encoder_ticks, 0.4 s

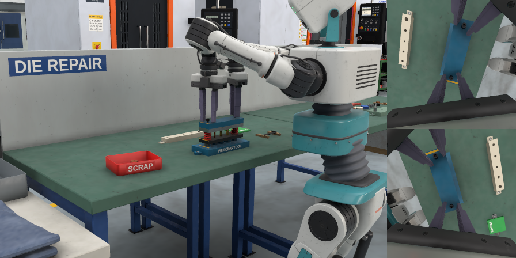R joints 95 12 -83 87 -85 99 -162, 449 -5 138, 0 -1 -100, 85 -53 0, 32. L joints 119 31 -116 98 113 -78 163, 466 143 134, 1 0 -100, -97 -25 -1, 32. Torso joints 376. Base. Camera -593 1431 448, 65 -73 -21, -75 -66 1
3131,2183,1106,3034,1078,3173,200,32,3404,2401,732,3159,3338,1163,3904,32,376,0,0,2048

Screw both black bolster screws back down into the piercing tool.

3130,2186,1106,3039,1077,3172,202,8,3404,2401,732,3160,3338,1163,3904,7,376,0,0,2048
